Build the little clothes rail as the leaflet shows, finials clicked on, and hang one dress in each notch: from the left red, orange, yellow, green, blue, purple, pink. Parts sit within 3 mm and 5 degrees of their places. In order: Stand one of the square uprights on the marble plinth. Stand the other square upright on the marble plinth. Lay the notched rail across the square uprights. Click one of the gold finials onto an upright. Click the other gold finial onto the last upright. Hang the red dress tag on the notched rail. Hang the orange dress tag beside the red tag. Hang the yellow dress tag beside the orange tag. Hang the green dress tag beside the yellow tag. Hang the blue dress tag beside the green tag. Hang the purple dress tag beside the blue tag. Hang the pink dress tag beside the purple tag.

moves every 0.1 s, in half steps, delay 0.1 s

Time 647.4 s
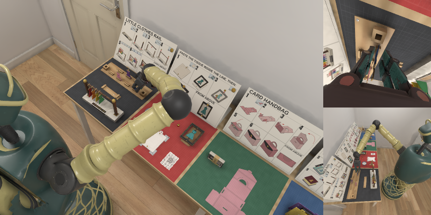C555 R475808508467590528434499425024e519692393

R500500500498500499476
hold
hold
hold
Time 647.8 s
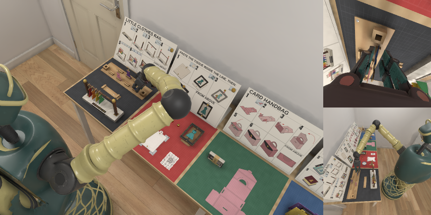C555 R475808508468591527434499425024e519692393

hold
hold
hold
hold
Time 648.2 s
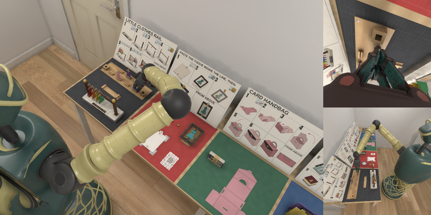C555 R475808508468591527434499425003e519692393

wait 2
R493478505
R488454506501496498500e496488489
R482436501501474498500
R479434494500452500500
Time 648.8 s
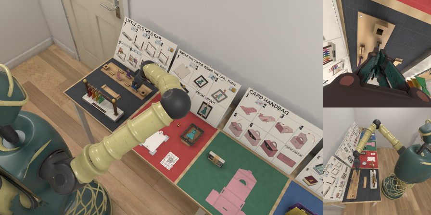C555 R472798508465591524445501417003e519691391

R476448488499444502500
R466466485499442502500e515532510
R457484480499440502500e512536520
R454498478499440502500e505530529
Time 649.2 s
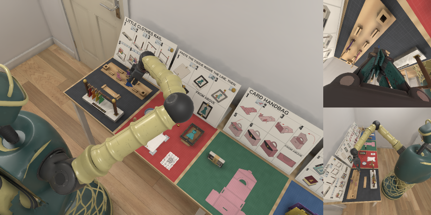C555 R466791505459591509480500402003e522696392

R452506477499440502500e498526534
R450506475499438502500e493522541
R448506476500438500500e489518542
R449506477500440500500e485514544
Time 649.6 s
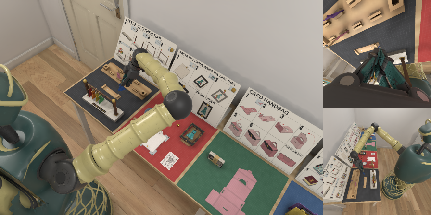C555 R454793499460591487532501405003e521701400

R452506477500440500500e482512545
R452506477497440500500e479510545
R452506474498440499500e476506545
R454506471500444500500e479506539
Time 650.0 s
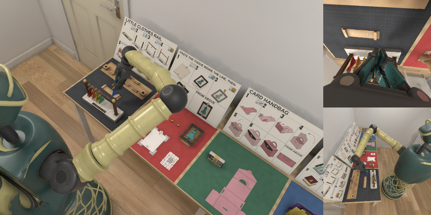C555 R445794494469591473567500425003e516703409

R458502469500464500500e485498521
R465502470500486500500e492494507
R473500473500496500500e498494499
R482500481
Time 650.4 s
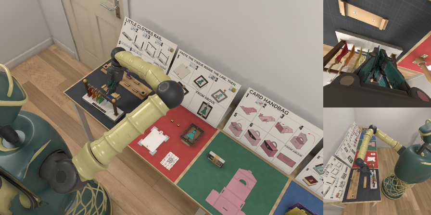C555 R437794488474591468578500438003e514702412

R492500488
hold
hold
hold
hold
